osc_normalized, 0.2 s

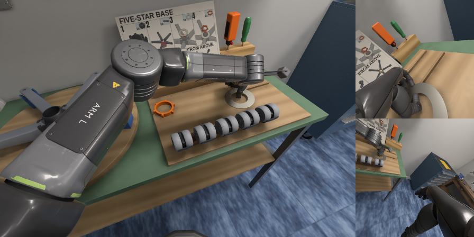R 328 -361 254, 0 0 -100, 100 0 0, 96, tips 15 -12 123, 21 106 124, 4 106 125, -13 107 122, -28 104 102. L 711 12 11, 14 1 -99, -95 -27 -14, 9, tips 17 -30 106, 18 -63 108, 6 -44 63, -10 -41 57, -22 -41 52. Base. Head 22 39. Camera 162 29 429, 60 29 -75, 36 -93 -7

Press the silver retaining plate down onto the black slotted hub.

[0.000, 0.000, 0.000, 0.000, 0.000, 0.000, -1.00, 0.000, 0.000, 0.000, 0.000, 0.000, 0.000, 0.000, 0.000, 0.000, 0.000, 0.000, 0.000, 0.000, 0.000, 0.000, 0.004, 0.000, 0.028, 0.000, 0.000, 0.000, 1.00, 0.000, 0.000, 0.000, 0.000, 0.000, 0.000, 0.000, 0.000, 0.000, 0.001, -0.009, -0.007, -0.004, -0.010, -0.010, 0.000, 0.000, 0.000, 0.000, 0.000]
